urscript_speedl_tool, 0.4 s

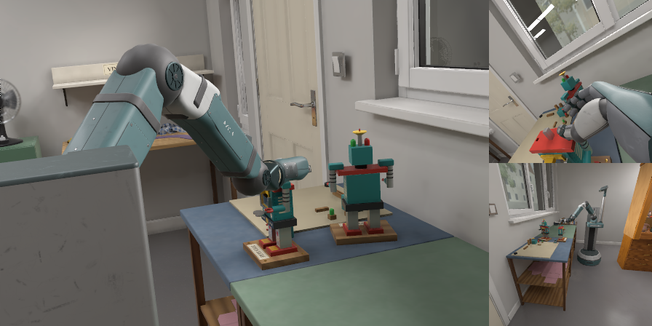R 71 315 1299, -15 28 95, 99 -1 16, 28, tips 15 25 124, 24 69 126, 6 69 126. Base. Camera 557, -2 22 98, 100 8 0

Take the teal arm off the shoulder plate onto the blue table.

speedl(in_tool([-0.023, 0.012, -0.103, -0.06, -0.27, -0.08]), a=5)
rq_move(156)
set_thumb([0.000, -0.012, 0.000])
set_index([0.000, 0.010, 0.000])
set_middle([0.000, 0.009, 0.000])
set_base([0.000, 0.000, 0.000])
